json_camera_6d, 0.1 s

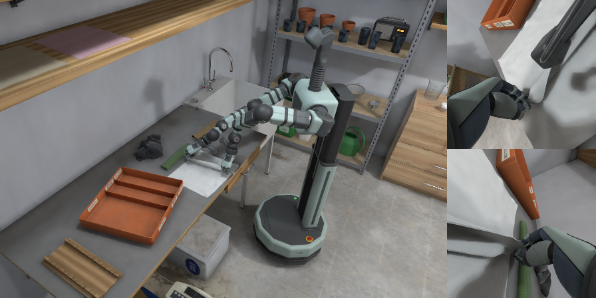R -198 53 1791, -37 60 71, -82 15 -56, 0, tips 14 41 102, 19 46 105, 3 40 106, -11 38 102. L 17 119 1731, 7 66 75, 46 -69 56, 0, tips 13 -36 103, 17 -49 106, 2 -47 105, -10 -44 103. Base. Camera 2039, 3 -78 -62
{"right": {"position": [-0.198, 0.053, 1.791], "rotation": [0.437, 0.789, -0.432, -0.818, 0.148, -0.556], "gripper": 0.000, "thumb": [0.014, 0.041, 0.102], "index": [0.019, 0.046, 0.105], "middle": [0.003, 0.040, 0.106], "ring": [-0.011, 0.038, 0.102]}, "left": {"position": [0.017, 0.119, 1.731], "rotation": [-0.885, -0.304, 0.352, 0.459, -0.689, 0.561], "gripper": 0.000, "thumb": [0.013, -0.036, 0.103], "index": [0.017, -0.049, 0.106], "middle": [0.002, -0.047, 0.105], "ring": [-0.010, -0.044, 0.103]}, "base": [0.000, 0.000, 0.000]}

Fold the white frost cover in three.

{"right": {"position": [-0.197, 0.051, 1.792], "rotation": [0.430, 0.793, -0.432, -0.819, 0.142, -0.556], "gripper": 0.000, "thumb": [0.018, 0.068, 0.084], "index": [0.016, 0.027, 0.096], "middle": [0.005, 0.027, 0.098], "ring": [-0.011, 0.038, 0.102]}, "left": {"position": [0.017, 0.119, 1.731], "rotation": [-0.879, -0.306, 0.365, 0.470, -0.679, 0.564], "gripper": 0.000, "thumb": [0.018, -0.067, 0.084], "index": [0.017, -0.027, 0.095], "middle": [0.004, -0.038, 0.100], "ring": [-0.010, -0.043, 0.102]}, "base": [0.000, 0.000, 0.000]}
